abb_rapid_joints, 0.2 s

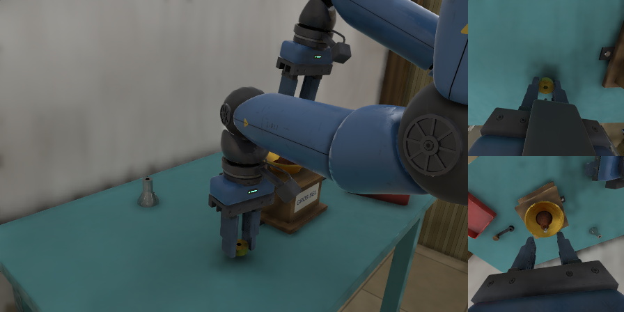R joints -28 16 99 -3 -106 27, 505 -6 222, 17 3 -99, 1 100 3, 44. L joints -7 -3 88 0 -86 7, 412 177 32, 0 0 -100, 1 -100 0, 29. Torso joints 816. Base. Camera -11 501 391, 76 -54 -36, -57 -82 5
T_ROB_R: MoveAbsJ [-27.6,15.8,99.3,-2.9,-105.7,27.2], vmax, fine, tool0;
T_ROB_R: g_MoveTo 43.6;
T_ROB_L: MoveAbsJ [-6.7,-2.7,88.4,-0.1,-85.5,7.0], vmax, fine, tool0;
T_ROB_L: g_MoveTo 29.3;
Set_torso [816.1];
Set_base [0.0,0.0,0.0];

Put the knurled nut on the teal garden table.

T_ROB_R: MoveAbsJ [-28.2,16.0,97.2,-4.4,-104.3,26.0], vmax, fine, tool0;
T_ROB_L: MoveAbsJ [-6.7,-2.7,88.5,-0.1,-85.6,7.0], vmax, fine, tool0;
T_ROB_L: g_MoveTo 0.0;
Set_base [0.0,0.1,0.0];
